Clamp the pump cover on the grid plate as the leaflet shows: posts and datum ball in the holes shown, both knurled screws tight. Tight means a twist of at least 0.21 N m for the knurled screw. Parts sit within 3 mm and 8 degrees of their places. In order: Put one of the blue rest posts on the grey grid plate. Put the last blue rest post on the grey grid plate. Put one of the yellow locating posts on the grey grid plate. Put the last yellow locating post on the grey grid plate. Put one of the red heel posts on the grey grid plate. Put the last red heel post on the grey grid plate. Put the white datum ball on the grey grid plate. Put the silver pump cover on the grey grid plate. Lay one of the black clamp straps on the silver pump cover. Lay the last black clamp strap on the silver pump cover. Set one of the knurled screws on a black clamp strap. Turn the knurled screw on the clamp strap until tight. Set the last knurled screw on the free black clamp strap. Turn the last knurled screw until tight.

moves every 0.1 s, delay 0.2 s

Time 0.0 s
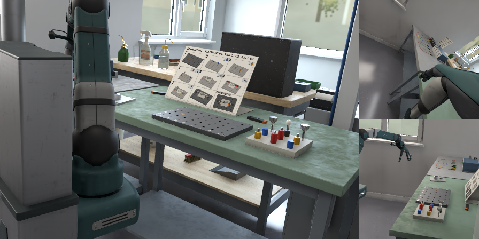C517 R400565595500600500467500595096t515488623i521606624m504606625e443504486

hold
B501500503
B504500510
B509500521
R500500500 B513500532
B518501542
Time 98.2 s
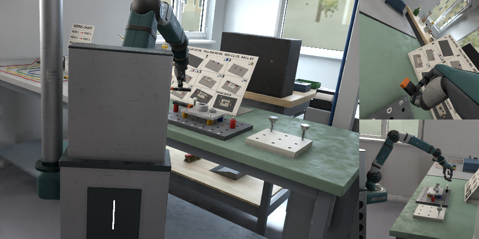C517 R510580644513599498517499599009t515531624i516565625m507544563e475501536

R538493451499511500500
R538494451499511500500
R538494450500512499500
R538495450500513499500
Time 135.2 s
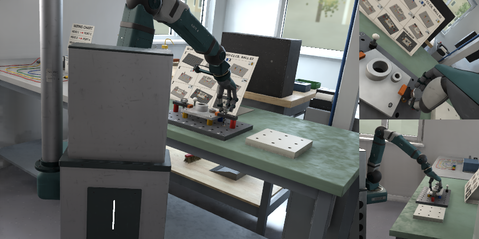C517 R551586590502600496570502571036t515521624i521571625m503572625e474496514

hold
Rm501500501
R500495500
R500486500
R498483493500501500500
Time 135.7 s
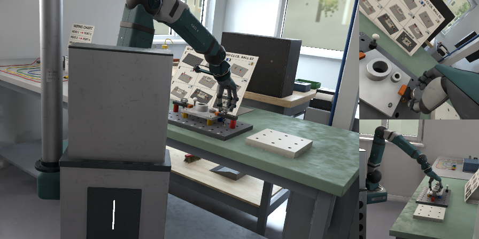C517 R551586590502600496570502571039t515520624i521573625m504574625e474496514

R493488481501504500500
R489496472502507501500
R488502469503509501500
R493509475502508501500
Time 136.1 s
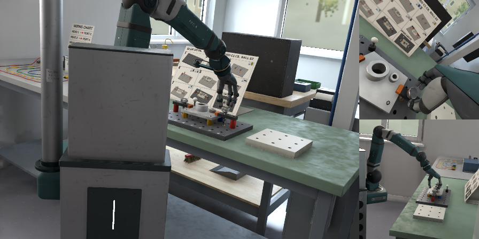C517 R550581586501600497572501570039t515520624i521573625m504574626e470495511

R502516486
R503515502500500500500
R493509516500495500500
R481502525500492500500
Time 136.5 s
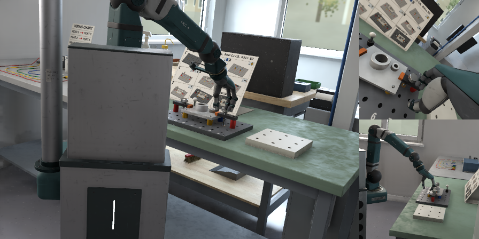C517 R548585577500600500578500562039t515520624i521573625m504574626e466495507

R475501531500490500500
R479499518i502510502
R486495490499500501500m501511503
R503496473499506501500i500501500m501510502
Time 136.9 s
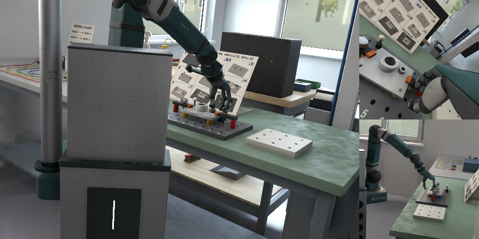C517 R542585584501600501572499569033t515520624i521572625m504564623e465495506

R525503478500509501500i500499500m500504501
R528509497m500499500
R509507514499498500500
R487502523500492499500i500503500
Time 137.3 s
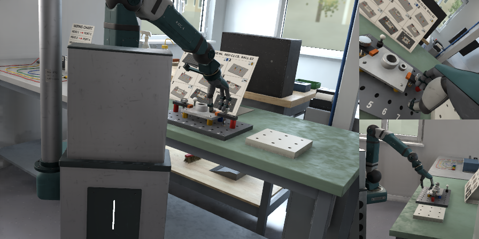C517 R544584577500600501577500564040t515520624i521574626m505575626e463495504

R477502530500490500500i501509501
R479499517i501511502
R486494490499500501500m502512503
R503496473499506501500i500501500m501511503
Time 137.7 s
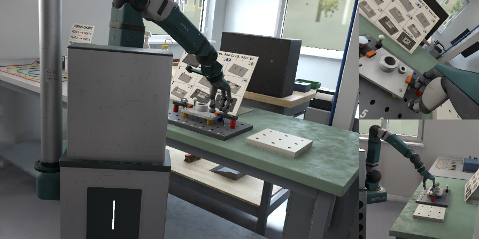C517 R543585583501600501573499568032t515520624i521570625m503563622e466495507

R525503478500509500500i500498499m500504501
R528510497500505500500m500499500
R509507514499498500500i500499500
R486502523500493500500
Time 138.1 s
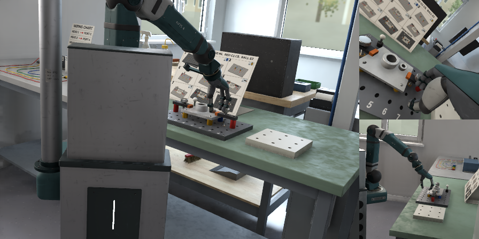C517 R544584577500600500577500564040t515520624i521575625m505576626e463495504

R477501530500490500500i501509502
R479499517i502511502m501503501
R486494490499500500500i501506501m501511504
R503496473500506501500i500501500m501510503
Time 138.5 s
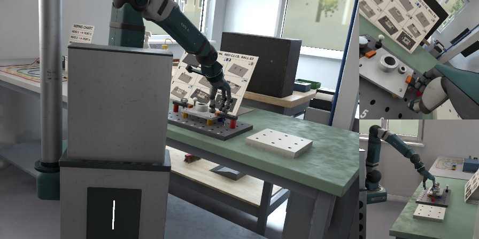C517 R542585584501600501572499569033t515520624i521572625m504564622e465495506

R525503478500509501500i499498500m500504501
R528510497m500500499
R509508514499498500500m500498499
R486502523500492499500i501503500
